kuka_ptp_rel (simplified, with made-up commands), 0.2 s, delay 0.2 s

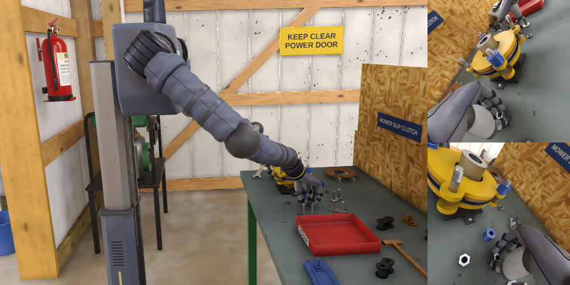R joints 47 13 -87 68 25 -36 43, 544 39 15, 3 2 -100, 81 58 4, 10, tips 15 34 124, 21 59 125, 3 60 126, -13 54 122, -28 56 109. L joints 4 45 -22 83 72 -41 -44, 468 329 15, 3 -2 -100, -77 64 -4, 10, tips 15 -34 124, 22 -59 125, 4 -59 126, -13 -53 122, -27 -55 109. Torso joints 926. Base. Camera 278 -1216 553, -4 97 -24, 100 4 -3

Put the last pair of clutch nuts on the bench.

R: PTP_REL {A1 0.26, A2 0.54, A3 0.22, A4 1.41, A5 0.03, A6 -0.94, A7 0.12}
R: GRIP(18.6)
R: SET_thumb({thumb_x 0.1, thumb_y -3.1, thumb_z 0.3})
R: SET_index({index_x 0.1, index_y 3.2, index_z 0.2})
R: SET_middle({middle_x -0.1, middle_y 4.0, middle_z -0.5})
R: SET_ring({ring_x 0.0, ring_y 3.3, ring_z 0.0})
R: SET_little({little_x 0.0, little_y 4.2, little_z 0.0})
L: PTP_REL {A1 -0.40, A2 0.85, A3 0.39, A4 1.55, A5 -0.33, A6 -0.42, A7 1.30}
L: GRIP(18.9)
L: SET_thumb({thumb_x -0.1, thumb_y 3.0, thumb_z 0.3})
L: SET_index({index_x 0.4, index_y -3.7, index_z 0.4})
L: SET_middle({middle_x -0.2, middle_y -3.9, middle_z 0.2})
L: SET_ring({ring_x 0.0, ring_y -3.3, ring_z 0.0})
L: SET_little({little_x 0.0, little_y -3.3, little_z 0.0})
